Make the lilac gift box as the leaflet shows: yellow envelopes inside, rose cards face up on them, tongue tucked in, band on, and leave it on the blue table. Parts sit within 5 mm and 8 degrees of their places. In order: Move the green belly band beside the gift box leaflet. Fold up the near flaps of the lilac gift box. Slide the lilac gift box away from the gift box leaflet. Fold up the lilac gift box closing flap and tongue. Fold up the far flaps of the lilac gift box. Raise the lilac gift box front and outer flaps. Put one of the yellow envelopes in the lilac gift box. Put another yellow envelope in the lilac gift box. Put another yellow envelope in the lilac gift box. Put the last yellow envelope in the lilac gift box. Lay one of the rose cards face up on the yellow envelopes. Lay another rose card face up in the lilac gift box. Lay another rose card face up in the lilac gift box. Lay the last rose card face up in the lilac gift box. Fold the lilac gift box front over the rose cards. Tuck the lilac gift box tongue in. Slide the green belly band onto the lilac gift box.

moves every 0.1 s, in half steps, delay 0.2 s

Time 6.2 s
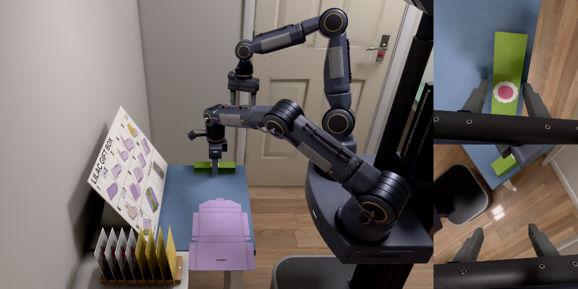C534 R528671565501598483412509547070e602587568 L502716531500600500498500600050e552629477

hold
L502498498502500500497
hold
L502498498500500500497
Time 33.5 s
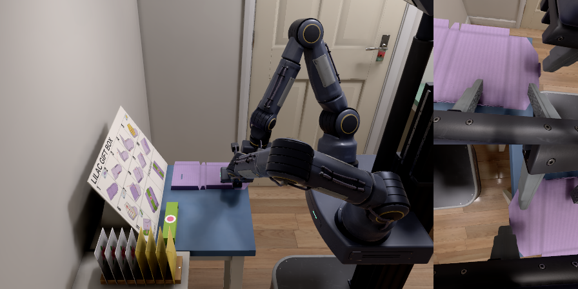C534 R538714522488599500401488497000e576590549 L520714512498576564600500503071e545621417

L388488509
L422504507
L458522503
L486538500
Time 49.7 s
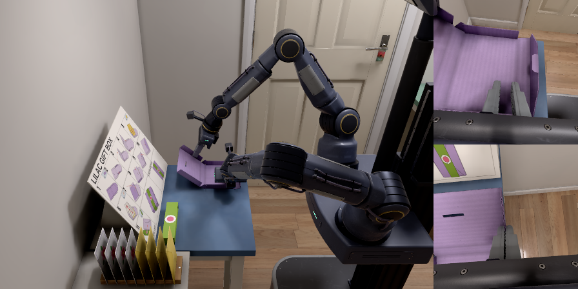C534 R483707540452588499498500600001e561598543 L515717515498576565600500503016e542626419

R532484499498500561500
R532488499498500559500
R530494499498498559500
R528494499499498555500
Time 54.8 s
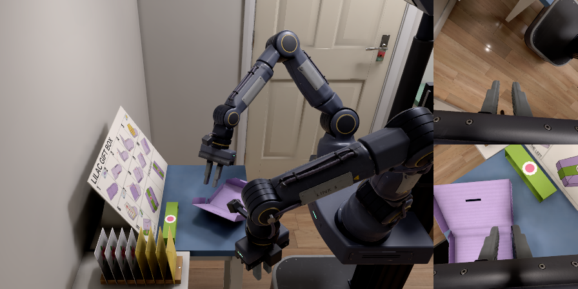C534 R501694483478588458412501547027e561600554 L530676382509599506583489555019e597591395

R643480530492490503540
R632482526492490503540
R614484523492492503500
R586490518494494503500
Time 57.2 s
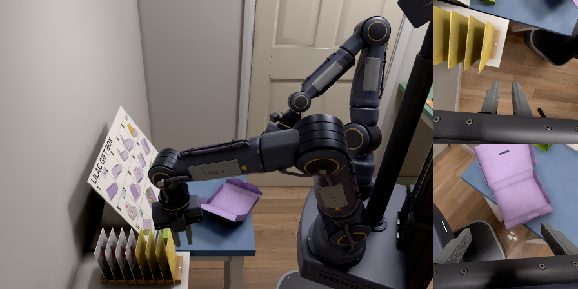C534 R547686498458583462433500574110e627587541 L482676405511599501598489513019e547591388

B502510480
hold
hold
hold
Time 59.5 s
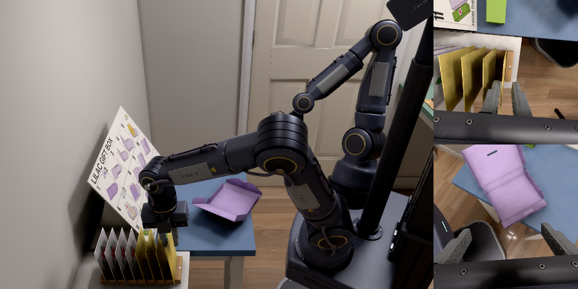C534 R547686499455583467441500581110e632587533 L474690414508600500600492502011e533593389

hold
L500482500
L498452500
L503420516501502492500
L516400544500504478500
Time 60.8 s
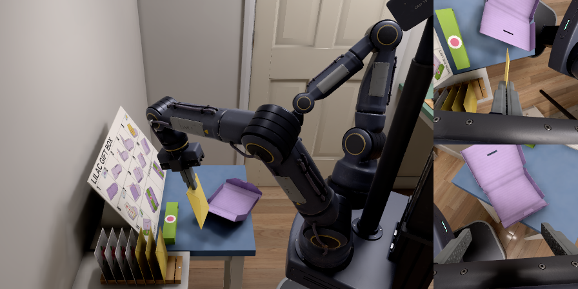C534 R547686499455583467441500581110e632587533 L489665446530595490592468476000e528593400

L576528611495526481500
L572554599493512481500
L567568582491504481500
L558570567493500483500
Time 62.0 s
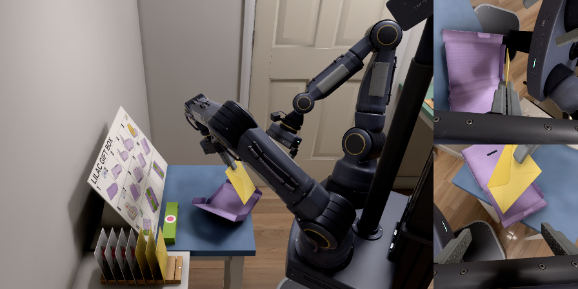C534 R547686499455583467441500581110e632587533 L518683488550582472572443461000e512609434

hold
L500498498
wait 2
L502498498
hold
L502504498
L503528495
L505554495
L509558494
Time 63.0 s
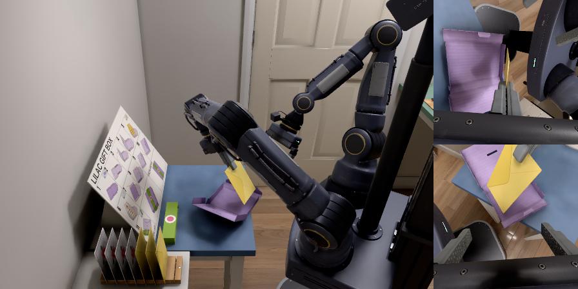C534 R547686499455583467441500581110e632587533 L518684488550582472572443461000e512609434

L509546494
L507524495
L504512497500500500518
hold
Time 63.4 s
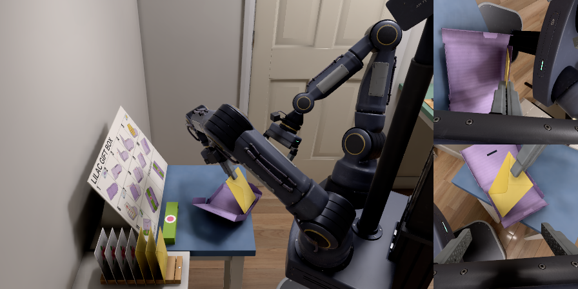C534 R547686499455583467441500581110e632587533 L519694487550582472572443461000e510612435

hold
hold
L500498500
L491506506503500504500
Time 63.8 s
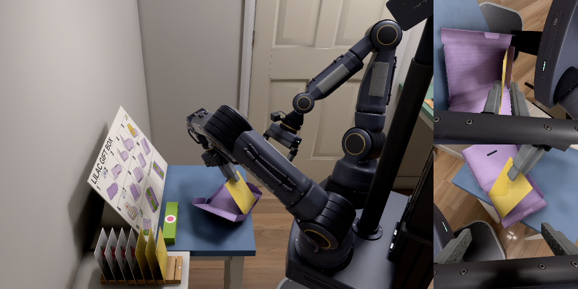C534 R547686499455583467441500581110e632587533 L519696487550582472572442461018e509613436

L478514512505500507500
L468526516506500509500e488520510
L465536518506500509500
L467542518506500509500
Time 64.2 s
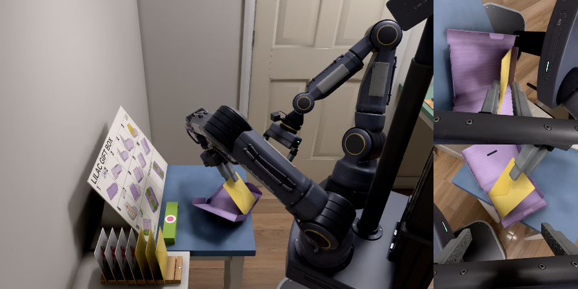C534 R547686499455583467441500581110e632587533 L517697488548583473573445460018e509613436

L470544517506500509500
L476544514506500509500
L481538509503500508500
L481518509503500506500
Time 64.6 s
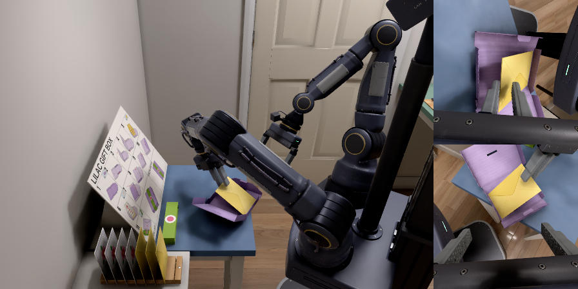C534 R547686499455583467441500581110e632587533 L510705492543587476576451458018e506619439

L481502509
L489494506
L496496501
hold
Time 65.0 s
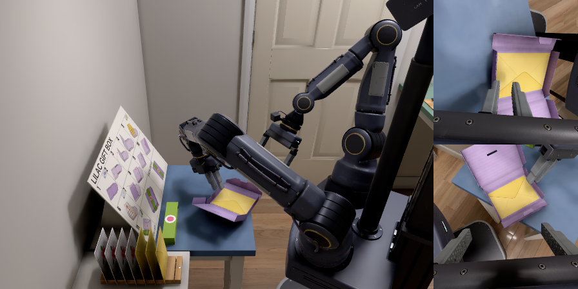C534 R547686499455583467441500581110e632587533 L506710494540589478578454457018e505621441

hold
L493442469501490506500
L485388434504482513500
L469368402505476517500
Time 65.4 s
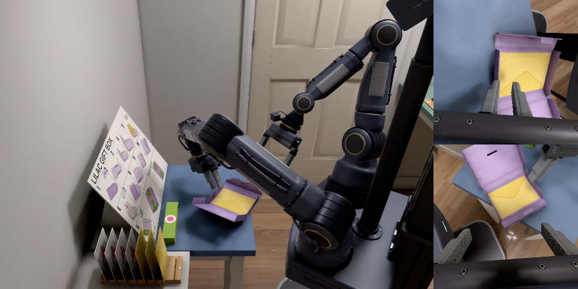C534 R547686499455583467441500581110e632587533 L505709494540589478578455457018e505622441

L460390383505476515500
L443420368503474516500
L433442357503474516500
L429460356503476516500
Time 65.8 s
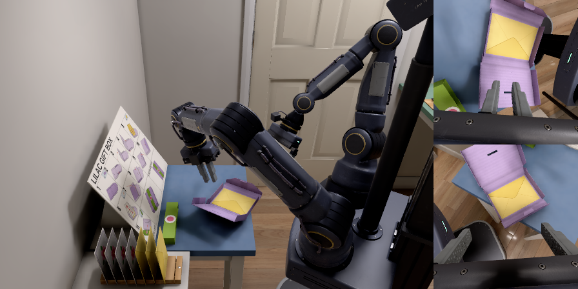C534 R547686499455583467441500581110e632587533 L498685474532594487589466470018e514603421

L424464353505478515500
L427466354505478515500
L424470353503478516500
L424490365503478516500
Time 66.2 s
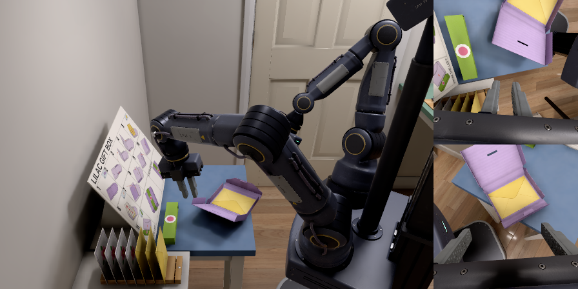C534 R547686499455583467441500581110e632587533 L483677444523597495596477485018e525594401

L425516383502480514500
L444532418502484510500
L466540453499492506500
L489542482499496506500
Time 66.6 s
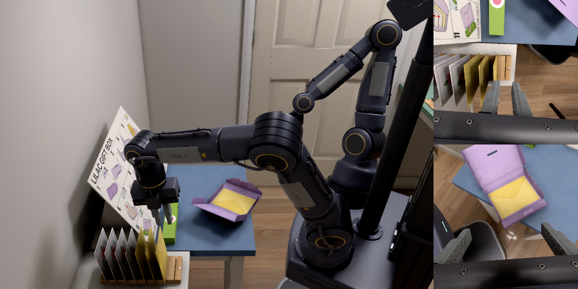C534 R547686499455583467441500581110e632587533 L468677418513599500599487499018e531593392

L505542495499500506500
L512540500501500506500
L513538502501500506500
L508524501
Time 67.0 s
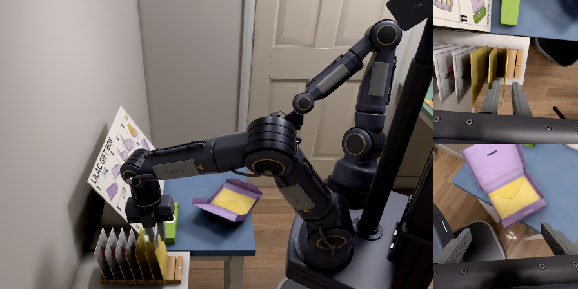C534 R547686499455583467441500581110e632587533 L466685414510600500600490502018e528595391

hold
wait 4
L503498504
hold
hold
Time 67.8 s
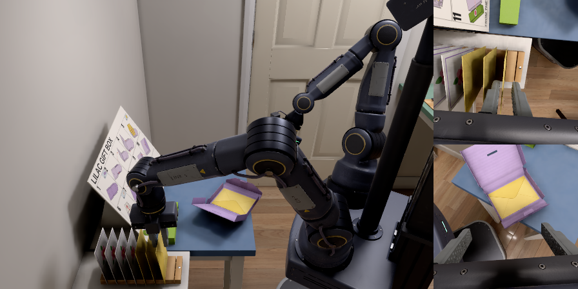C534 R547686499455583467441500581110e632587533 L467690414508600501600492502018e528595391

hold
L502498500500500500482
hold
hold
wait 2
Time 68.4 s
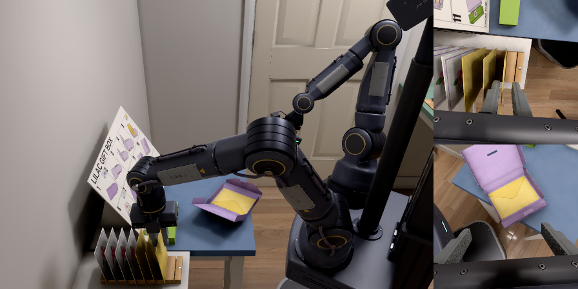C534 R547686499455583467441500581110e632587533 L467690414508600501600492502018e528595391

hold
L502492500
L502466500
L503436504500500498500
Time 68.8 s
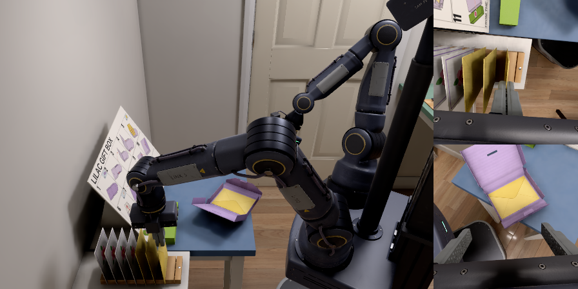C534 R547686499455583467441500581110e632587533 L467690414508600501600492502000e528595391

L519408527500504486500
L540400558498508474500
L562418589497518472500
L575450607496528478500
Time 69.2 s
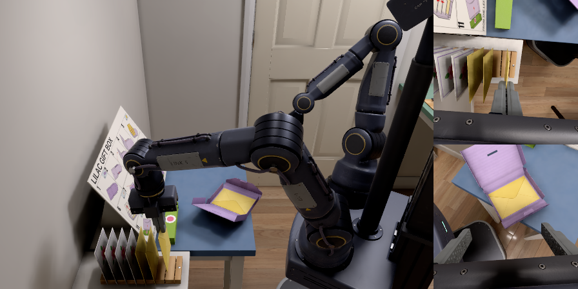C534 R547686499455583467441500581110e632587533 L469676418514599500599486500000e531593391

L581472616495534483500
L583480620495536483500
L583484620495536483500e469514546
L580486614497534484500
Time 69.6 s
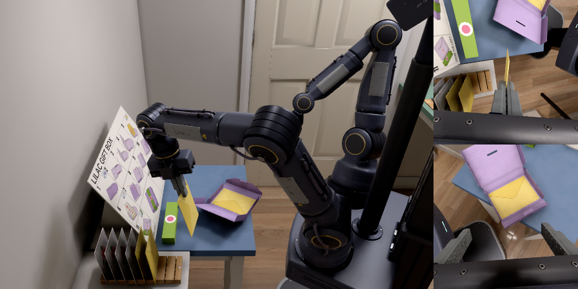C534 R547686499455583467441500581110e632587533 L484666440528596493594472482000e530592397

L580496614497534484500
L580510614495532483500
L579538608492520479500
L575562597490508479500
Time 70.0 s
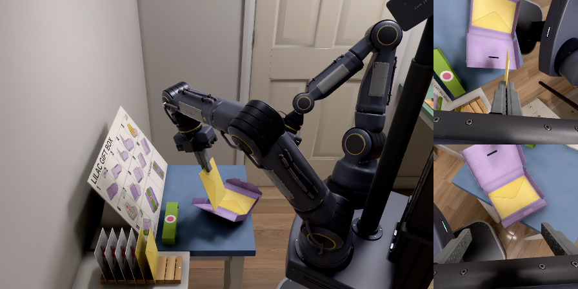C534 R547686499455583467441500581110e632587533 L499664463535592482583461461000e523595408

L564572576491500481500
L555570562493498485500
L538554542496498489500
L527536528497500492500
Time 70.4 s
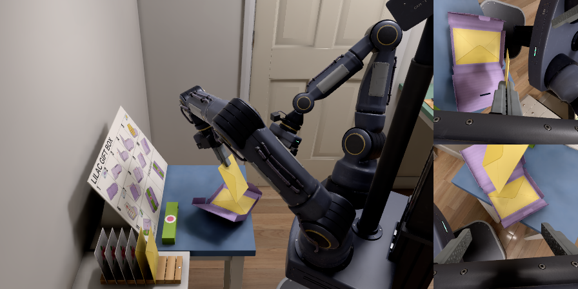C534 R547686499455583467441500581110e632587533 L513677483546585474574447459000e515604426

L513516514
L505504503
hold
hold
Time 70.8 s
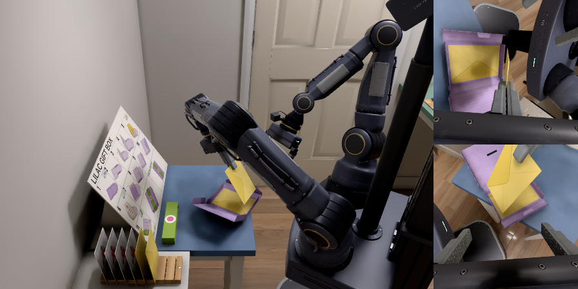C534 R547686499455583467441500581110e632587533 L518683488550582472572443460000e512609434

hold
hold
L499500496
hold
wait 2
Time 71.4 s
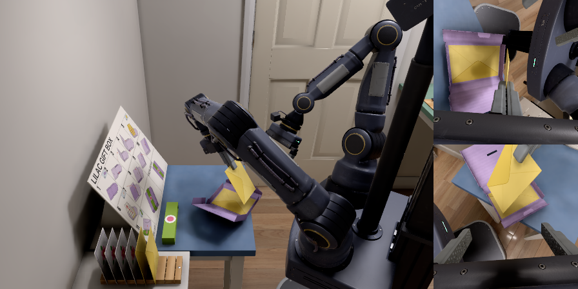C534 R547686499455583467441500581110e632587533 L518683488550582472572443460000e512609434

L504526497
L505552495
L509558494
L509544494
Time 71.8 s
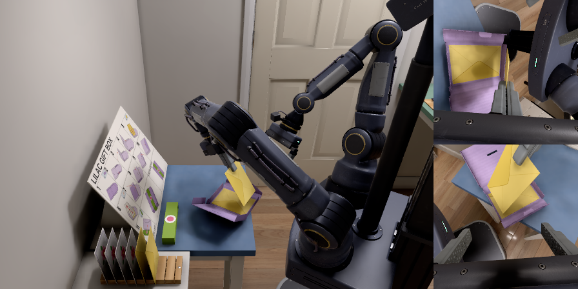C534 R547686499455583467441500581110e632587533 L518687487550582472572443460000e512610434

L508524497
L504512497500500500518
hold
hold
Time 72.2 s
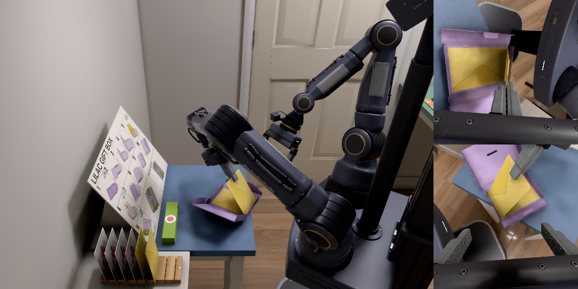C534 R547686499455583467441500581110e632587533 L519695487550582472572443460000e510612435

hold
L500500500
L491506506503500504500
L478514512505500507500
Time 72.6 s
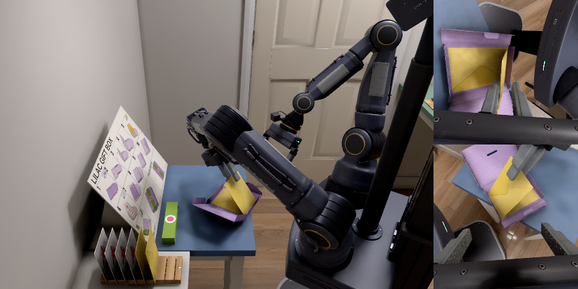C534 R547686499455583467441500581110e632587533 L519695487550582472572442460018e509613436

L468526516506500509500
L465536518506500509500
L465544518506500509500
L470544517506500509500
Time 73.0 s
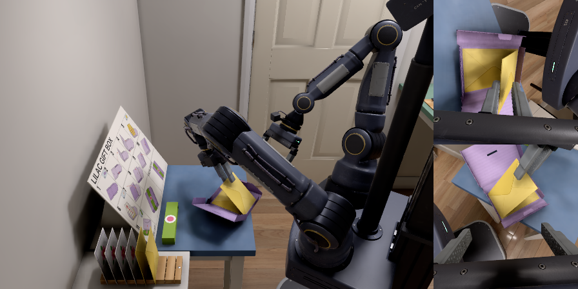C534 R547686499455583467441500581110e632587533 L514699489546585474574447459018e509614437

L478544512506500509500
L482538511503500508500
L481520509503500506500
L482502511
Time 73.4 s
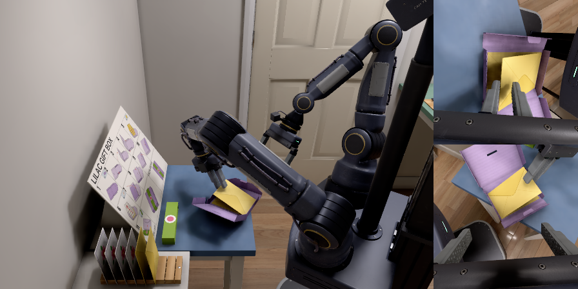C534 R547686499455583467441500581110e632587533 L508708493541588477577453457018e507619440

L489494506
hold
hold
L495446470501492506500
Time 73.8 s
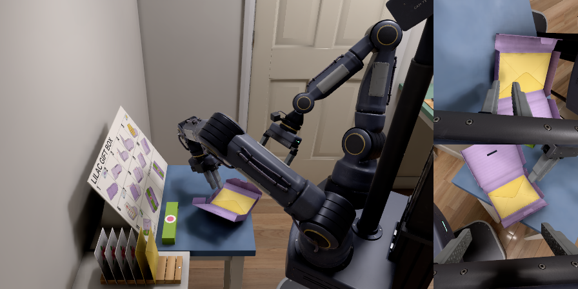C534 R547686499455583467441500581110e632587533 L505710495540589478578455457018e506621442

L486396440502484512500
L475378413504478513500
L467396400504478513500
L452420386504478513500
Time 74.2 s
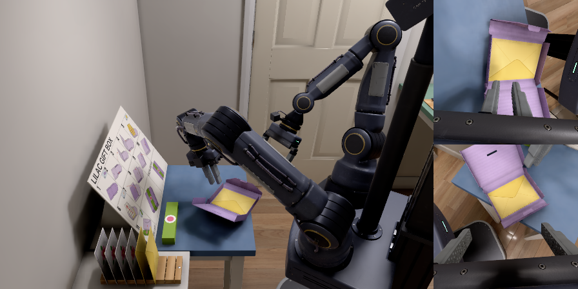C534 R547686499455583467441500581110e632587533 L503696487536591482583460462018e509613434

L442442376502480514500
L437458369502480514500
L435466369502480514500
L433468367502480514500
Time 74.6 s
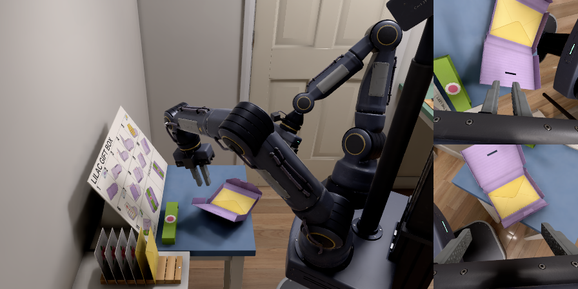C534 R547686499455583467441500581110e632587533 L493681463529595490592469474018e519599413

L431470370502480514500
L427476368502480514500
L422486377502480514500
L413504395502482512500
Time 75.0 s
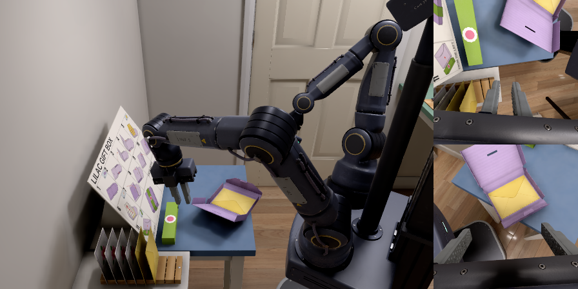C534 R547686499455583467441500581110e632587533 L479675436521598496597479488018e528593398

L411522418502484512500
L434534448502488510500
L463536472501492506500
L488538490501498506500
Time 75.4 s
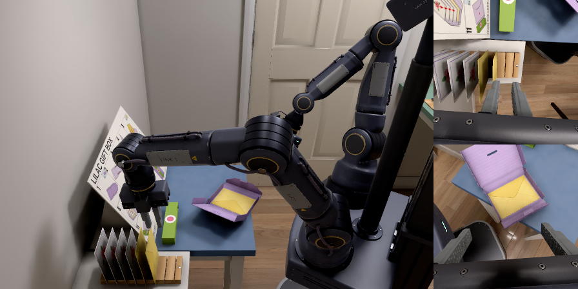C534 R547686499455583467441500581110e632587533 L462677416513599500599487500018e527595393

L504540499499500506500
L513540502499500506500
L513538502501500506500
L508524501501500504500
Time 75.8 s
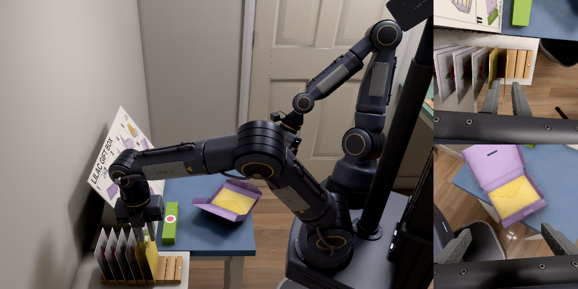C534 R547686499455583467441500581110e632587533 L459685414509600500600491502018e524598392

hold
L502498500
hold
hold
hold
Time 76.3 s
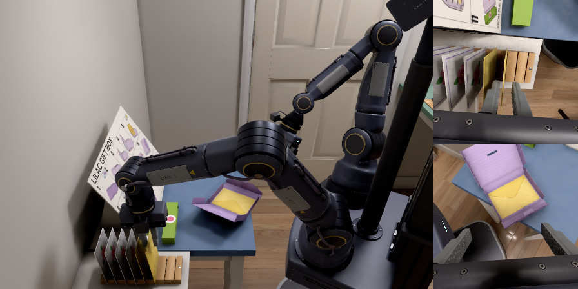C534 R547686499455583467441500581110e632587533 L461690414507600500600493502018e524598392

L502498502
hold
hold
hold
L502498500500500500482
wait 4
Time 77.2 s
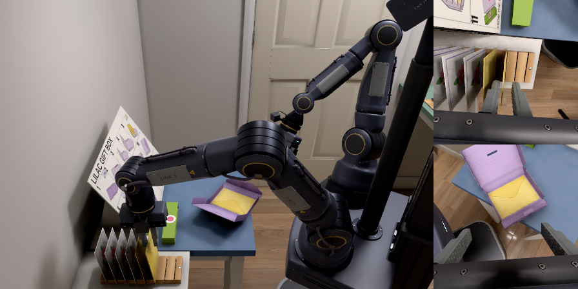C534 R547686499455583467441500581110e632587533 L461690414507600500600493502018e524598392

hold
L502482500
L500452500
L518422513499500494500
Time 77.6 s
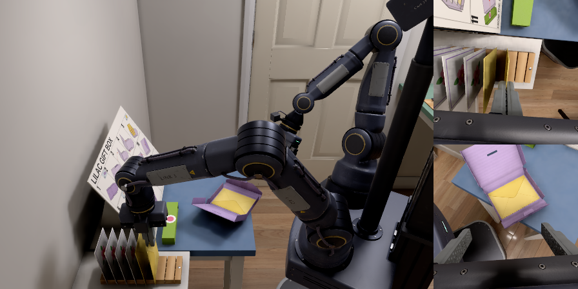C534 R547686499455583467441500581110e632587533 L461690414507600500600493502000e524598392

L555408537501500480500
L584410567500508474500
L593432592496524476500
L591456608495534481500
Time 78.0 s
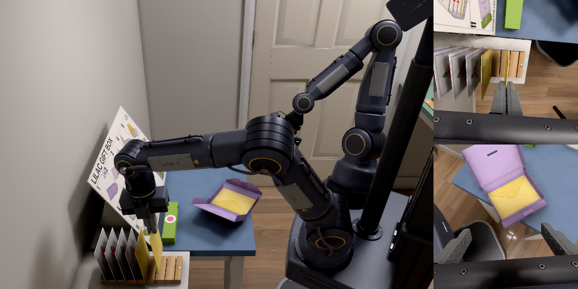C534 R547686499455583467441500581110e632587533 L465677417513599500599487502000e528595393

L586474615495536483500
L586482621497536480500e474508541
L584484622497534482500e466514548
L584490622495536483500
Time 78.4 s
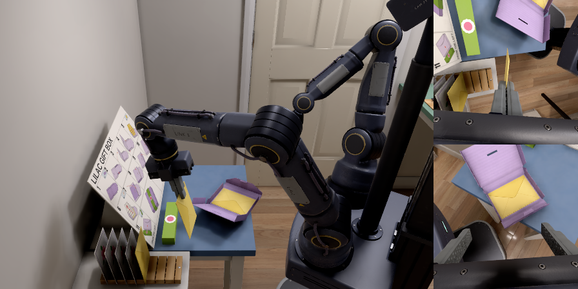C534 R547686499455583467441500581110e632587533 L482666438527596493595473483000e530592398

L583500618495536483500
L582522614495528481500
L581548606492516479500
L572566587491504481500
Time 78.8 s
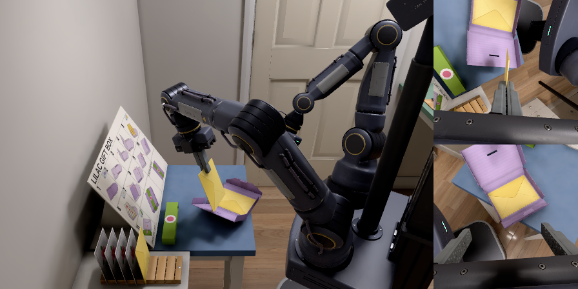C534 R547686499455583467441500581110e632587533 L499664462535592482583461462000e523596410

L563574574491500483500
L548564557494498487500
L535548539496498489500
L520528521
